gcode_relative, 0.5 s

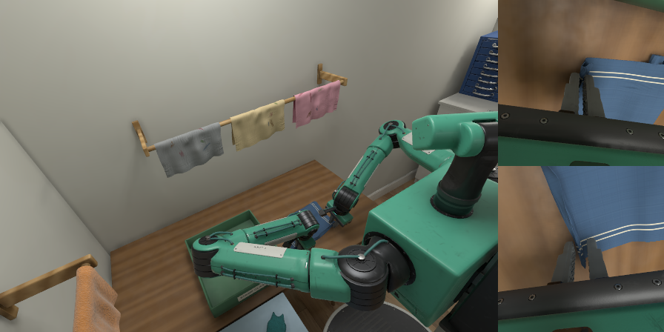R 422 -34 802, 24 -1 -97, 97 -2 24, 17. L 413 168 802, 25 -1 -97, 97 -2 25, 6. Base. Camera -103 559 1730, 74 -32 -60, -48 -87 -13

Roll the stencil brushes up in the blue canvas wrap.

T1 G91 G1 X-0.9 Y0.0 Z6.8 A0.4 B0.3 C-0.5 S19.7
T2 G91 G1 X-0.9 Y-0.3 Z6.3 A-0.1 B0.1 C0.0 S15.3
